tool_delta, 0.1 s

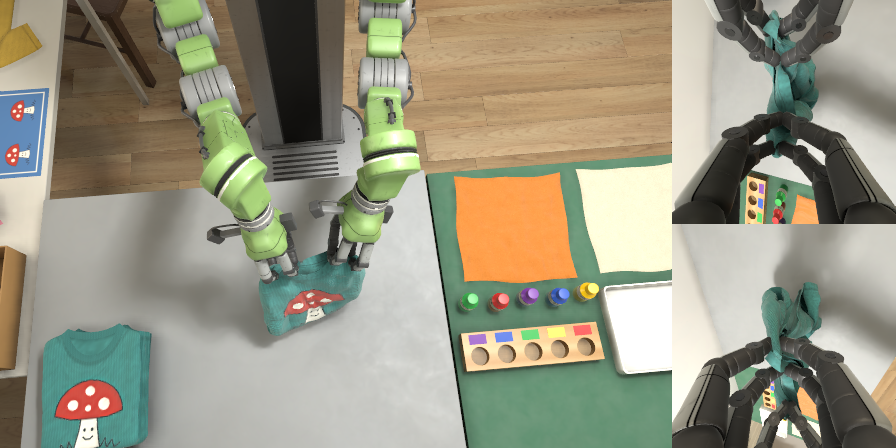R -92 924 232, 20 94 -27, -12 30 95, 0, tips 18 -16 145, 18 0 145, -18 7 148, -18 -8 148. L 13 922 253, -26 91 -33, -13 30 94, 0, tips 19 3 147, 18 -6 148, -18 -16 145, -18 0 144. Base. Camera 1179, 0 95 32, 100 0 0

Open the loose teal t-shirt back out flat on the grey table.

R499498497502500500499t500529484i500462468m500455464r500546463 L500497497501500500500t500469478i500546463m500541475r500463469 B500500500
